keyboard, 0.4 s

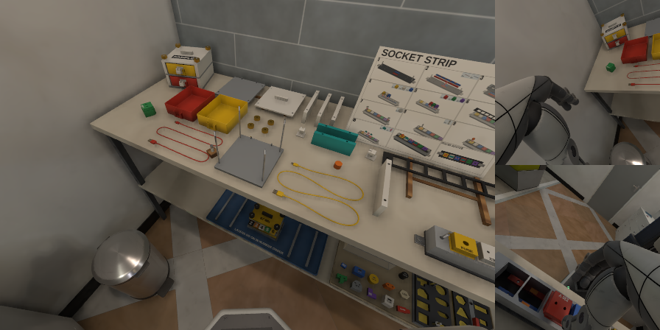R 608 405 105, -1 100 0, -47 0 -88, 52, tips 13 17 134, 25 85 135, 6 85 135, -11 43 71. L -456 129 222, 0 100 0, 29 0 -96, 104, tips 9 10 133, 26 -112 135, 7 -113 135, -11 -43 71. Base. Camera 1363, 0 75 66, 100 0 0

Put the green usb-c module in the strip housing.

R> a1 r1 s4 L> a1 r1 s4 B 33 -1 -4.3
